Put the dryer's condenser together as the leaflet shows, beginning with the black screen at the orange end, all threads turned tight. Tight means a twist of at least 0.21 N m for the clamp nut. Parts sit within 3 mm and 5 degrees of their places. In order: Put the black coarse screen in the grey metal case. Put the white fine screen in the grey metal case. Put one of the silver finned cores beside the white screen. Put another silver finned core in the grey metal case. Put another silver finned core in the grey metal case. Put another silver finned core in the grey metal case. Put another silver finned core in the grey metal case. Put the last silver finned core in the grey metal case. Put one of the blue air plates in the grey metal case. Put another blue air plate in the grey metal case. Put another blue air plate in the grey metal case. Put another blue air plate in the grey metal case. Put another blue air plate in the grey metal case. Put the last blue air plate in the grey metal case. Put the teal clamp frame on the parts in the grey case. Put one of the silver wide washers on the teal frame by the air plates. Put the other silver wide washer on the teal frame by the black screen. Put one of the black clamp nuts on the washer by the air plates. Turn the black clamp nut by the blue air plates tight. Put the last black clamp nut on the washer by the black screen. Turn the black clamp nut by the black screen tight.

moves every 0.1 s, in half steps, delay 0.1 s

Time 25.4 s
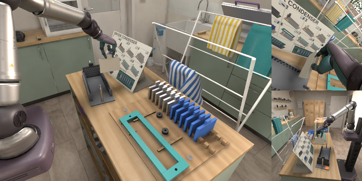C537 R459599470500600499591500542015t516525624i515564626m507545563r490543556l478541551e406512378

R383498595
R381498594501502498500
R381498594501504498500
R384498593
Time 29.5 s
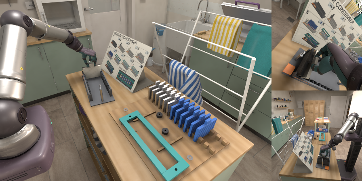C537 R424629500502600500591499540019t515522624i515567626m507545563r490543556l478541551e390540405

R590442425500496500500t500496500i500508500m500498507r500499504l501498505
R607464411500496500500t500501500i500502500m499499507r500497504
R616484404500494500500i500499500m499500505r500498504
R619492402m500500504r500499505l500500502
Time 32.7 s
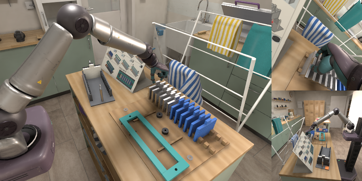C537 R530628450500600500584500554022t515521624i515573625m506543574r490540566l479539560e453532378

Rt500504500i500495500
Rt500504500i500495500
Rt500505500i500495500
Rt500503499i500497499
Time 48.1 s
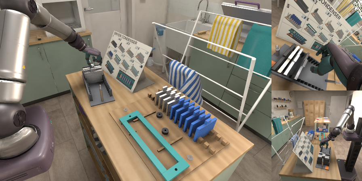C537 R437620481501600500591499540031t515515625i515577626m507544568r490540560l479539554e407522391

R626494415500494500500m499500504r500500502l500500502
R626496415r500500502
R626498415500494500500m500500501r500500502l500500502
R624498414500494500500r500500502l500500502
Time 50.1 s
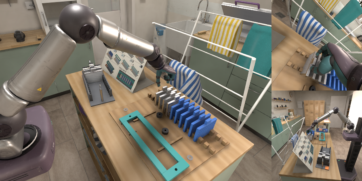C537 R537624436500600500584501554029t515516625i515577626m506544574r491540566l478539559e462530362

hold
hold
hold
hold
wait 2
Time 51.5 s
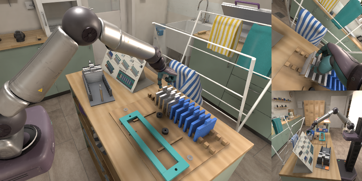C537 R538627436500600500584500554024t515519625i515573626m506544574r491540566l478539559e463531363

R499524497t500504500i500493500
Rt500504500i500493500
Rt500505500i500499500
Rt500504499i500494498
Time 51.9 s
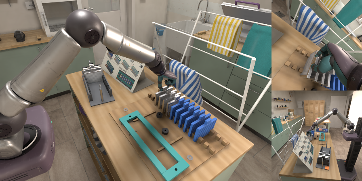C537 R538631436500600500584500554016t515524625i515566626m506544574r491540566l478539559e464533364

Rt500510497i501487496m500500498r500500498l501500499
Rt501516495i503481494m500500497r500500497l501500497
R499494497t501519495i503480494m500500497
R499472497m500500497r500500497l501500497
R499442497m500500497r500500497
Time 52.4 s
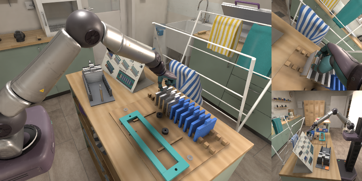C537 R538631436500600500584500554014t515525624i515564625m506544571r491540564l479539557e464533364

R499404497t502519495m500500497l500500498
R497376498i503482494m500500497r499500497l500500498e482462462
R485362503
R467362509m500500497r500501497l500501498
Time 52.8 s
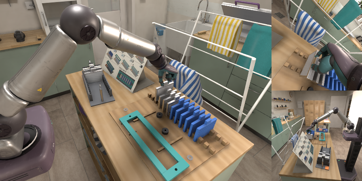C537 R538620436500600500584500554014t515525624i515564626m506544568r491540560l479539554e462528361

R435386521500502500500
R405416534500504500500m500500497r500501498
R381450545499506502500
R370474548500506500500m500501498r499501499l500501499
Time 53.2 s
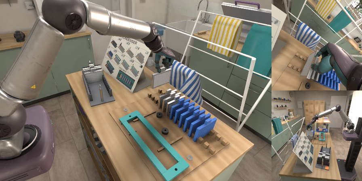C537 R531602439500600500585500553014t515525624i515564626m506544564r490541558l479540552e454520358

R364488550500506500500
R361494551500506500500
R361496551500508500500r500502499l500501500
R361496551
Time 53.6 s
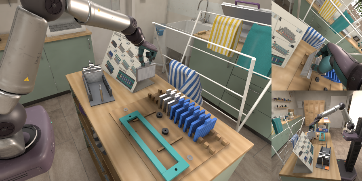C537 R510599447500600500586500550015t515525624i515564626m506545562r490541557l478541551e441514362

R361498551500506500500
R360498550500506500500e446490523
R360498550500506500500
R360498550500506500500
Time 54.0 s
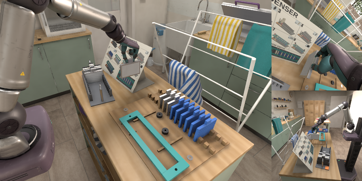C537 R489599456501600500588500547015t515525624i515564626m506545562r490543556l478542551e431511366

R361496551500506500500
R361496551500506500500
R361496551500508500500
R360498550
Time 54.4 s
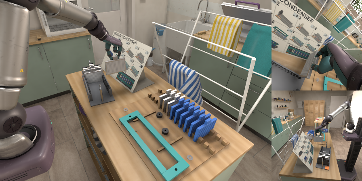C537 R467598464501600500590499544015t515525624i515564626m506545562r490543556l478542551e423511370

R359498552499506502500
R362498549499506502500
R379498544500506500500
R398498535
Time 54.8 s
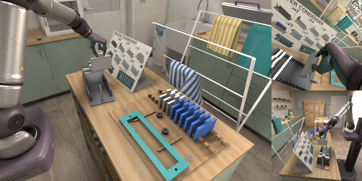C537 R445598473500600500591500541015t515525624i515564626m506545562r490543556l478542551e417512377

R433498522
R462498511502502501500
hold
hold
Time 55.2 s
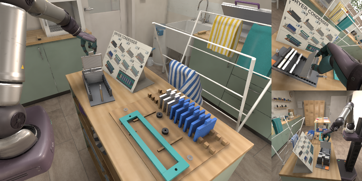C537 R433599478500600500592500539015t515525624i515564626m506545562r490543556l478542551e412515381

hold
hold
R502518497499498497500
R505544496497498496500
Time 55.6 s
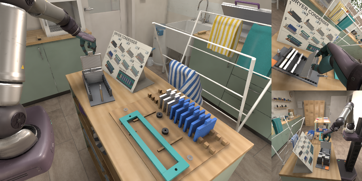C537 R432599478500600500592500539015t515525624i515564626m506545562r490543556l478542551e412515381

R505580496
R502604497e503532543
R500602496499500497500e503534543
R500586496
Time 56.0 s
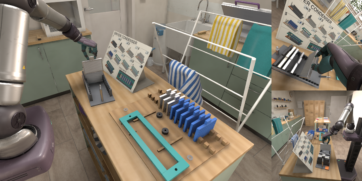C537 R433608478502600499592499539015t515525624i515564626m506545562r490543556l478542551e412517385

R497576496
R497576496
R497574496
R500564496
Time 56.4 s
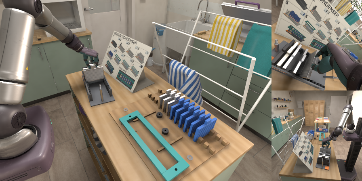C537 R433622478502600499592498539015t515525624i515564626m506545562r490543556l478542551e412522391

R500542496
hold
hold
R499500497
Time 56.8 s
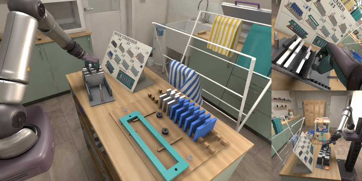C537 R433631478502600499592498539015t515525624i515564626m506545562r490543556l478542551e411525394

hold
hold
Rt501515497i502486496
R499492497t501505499i501495499
R505472496t500499500i500501500
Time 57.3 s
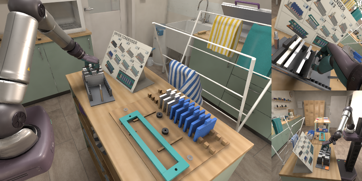C537 R433631478502600499592498539015t515524624i515564626m506545562r490543556l478542551e411525394

R514446492t500497500i500503500
R542428478500498500500t500495500i500505500
R571426464t500489499i500513499m500499505r500498503l501498502
R601444451501496503500t500494500i500510500m500499506r500497504l500499503
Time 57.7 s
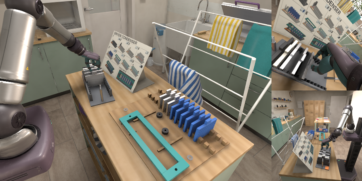C537 R436624476503600499592498540022t515520624i515569626m506545563r490543556l478542551e412522391

R619466443501494503500t500498500m500500507r500500505l501498506
R631482438i500501500m500500506r500499503
R634492437500494500500m500500505r500500502l500500503
R635496436500494500500r500500502l500500502
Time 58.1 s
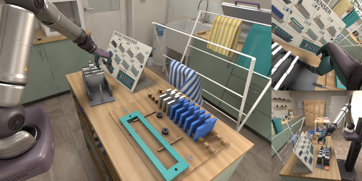C537 R455618468501600499591499542030t515516624i515577626m506544571r490541562l479539557e419517382

R636498437500494500500m500500502r500500502l500500502
R637500435500494500500r500500502e560496463
R636500437502494501500r500500502
R635500436502494501500r500500502
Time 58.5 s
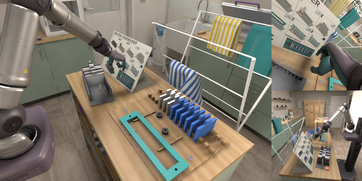C537 R476618459501600499589500545030t515516624i515577625m506544574r490541564l478539559e427515376

R635502436502494501500
R635502436
R636504437502494501500
R636502437
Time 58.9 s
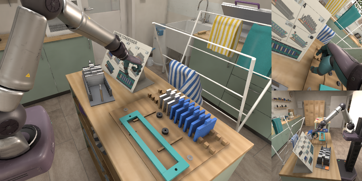C537 R497619449500600499588500548030t515516624i515577625m506544574r490541566l478539559e437516371

R635502436500494500500
R635502436501494498500
R636504434501494498500
R637506435503494499500e592550442
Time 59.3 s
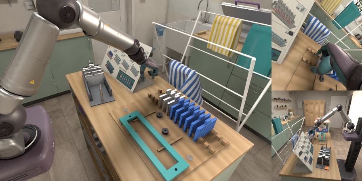C537 R518620440500600499586500551030t515516624i515577625m506544574r490541566l478539559e449520364

R631510438502494501500e592558442
R610524447e579558453
R583534459
R549530475
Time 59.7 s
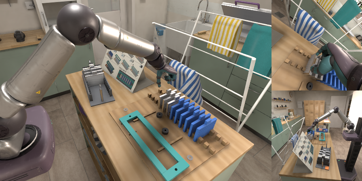C537 R538622431500600500585501553030t515516624i515577625m506544574r490541566l478539559e463528356

hold
hold
R500502496
hold
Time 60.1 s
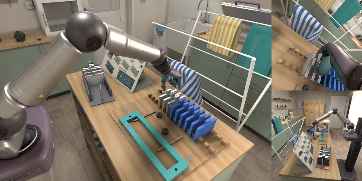C537 R543625429500600500584500554030t515516624i515577625m506544574r490541566l478539559e468532354

hold
hold
hold
R498510499500498500500t500505500i500495500
R498522499
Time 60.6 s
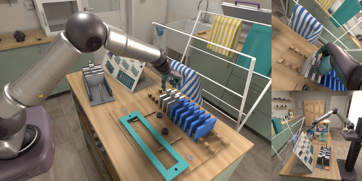C537 R543626429500600500585500553029t515516624i515577625m506544574r490541566l478539559e468532354

R499532497t500505500i500495500
R499534497t500504500i500495500
Rt500504500i500495500
R497512498t500504500i500495500
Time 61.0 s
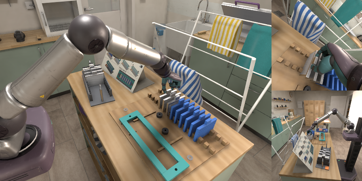C537 R543630429500600500584500554020t515522624i515570625m506544574r490541566l478539559e469534355

Rt500504500i500495500
Rt500504500i500499500
R499500497t499500500i500498500
R499500497t500506499i501491498m500500499r500500499
Rt501513496i502484495m500500497r500500497l500500497
Rt502518495i503481494l501500497
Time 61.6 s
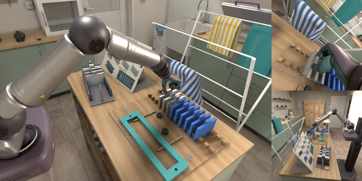C537 R543631429500600500584500554015t515525624i515566626m506544573r490541565l478539559e469534356

R498484499t502518495m500500497r500500497
R498460499t501519495m500500497r500500497l501501498
R498424499m500500497l501500498
R499390497m500500497r500500497l500500498
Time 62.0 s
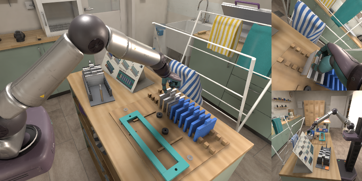C537 R543629429500600500584500554014t515526624i516566625m506544569r490541561l479540555e469534355

R492366498t502518495m500500497l500500498
R480358503m500500497r500501497l500500498
R454372513e455450482
R421398527500502500500m500500497r500501498l500501498e443446496
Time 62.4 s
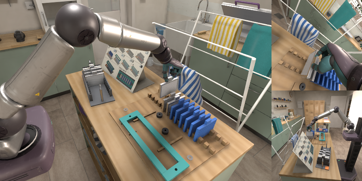C537 R541609430500600500584500554014t515526624i516566625m507544566r490541558l479540553e464527351

R393432536500506500500
R374462544500506500500
R363482547500506500500m500501499r499501499l500501499
R362492546500506500500
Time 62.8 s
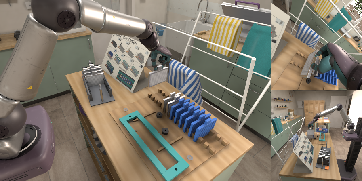C537 R525599436500600500585500552014t515526624i516566625m507544563r490542557l478541551e454518351

R361496548500506500500
R362498546500508500500
R360498545
R359498547500506500500
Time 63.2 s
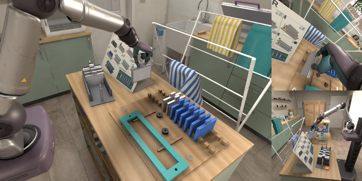C537 R504599444500600500587500549014t515526624i516566625m507545562r490542556l478542551e441512356

R359496547500506500500t503519495r500501500e449486522
R362498546499506502500
R362498546499508502500
R362498546
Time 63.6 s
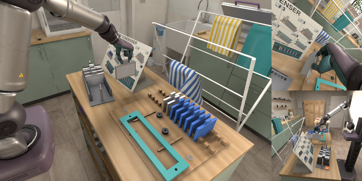C537 R482599451500600500589500546014t516526624i516566625m507545562r490543556l478542551e432509360

R359496547500506500500
R359496547500506500500
R359498547500506500500
R359498547500506500500
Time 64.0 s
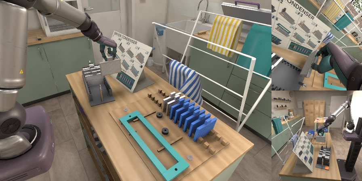C537 R460598459500600500590500543014t516526624i516566625m507545562r490543556l478542551e426509364

R370498544500506500500
R385498537500506500500
R415498526
R448498515
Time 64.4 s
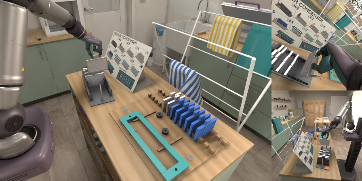C537 R441598466500600500592500540014t516526624i516566625m507545562r490543556l478542551e420510371

hold
hold
hold
hold
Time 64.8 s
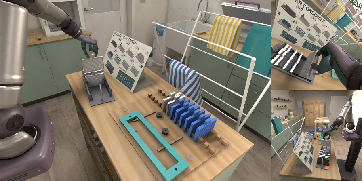C537 R436598468500600500592500539014t516526624i516566625m507545562r490543556l478542551e419511373

R502520497
R504548497497498501500
R504584497
R502606497e515532547
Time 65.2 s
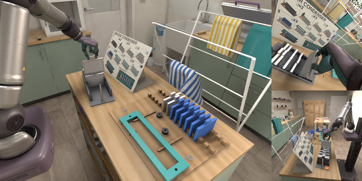C537 R436603468500600499592501540014t516526624i516566625m507545562r490543556l478542551e419512374

R500602496
R498586495
R499576497
R497576496
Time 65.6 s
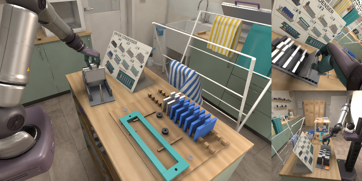C537 R437618468500600498592501540014t516526624i516566625m507545562r490543556l478542551e421516381

R499574497
R499564497
R497542496
hold
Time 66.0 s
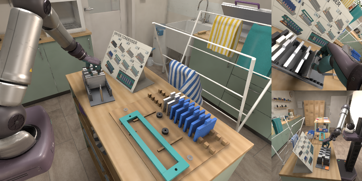C537 R437630468499600498592501540014t516526624i516566625m507545562r490543556l478542551e421520387

R500506496
R500500496
hold
R499498497
Rt501514496i501487496
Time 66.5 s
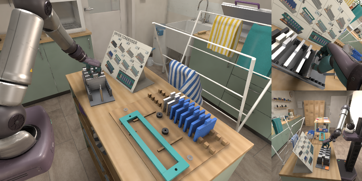C537 R437631468500600498592501540014t516526624i516566625m507545562r490543556l478542551e421521388

Rt500505499i500495499
R499494497t500499500i500501500
R503472495t500497500i501503500
R514448492t500495500i501505500
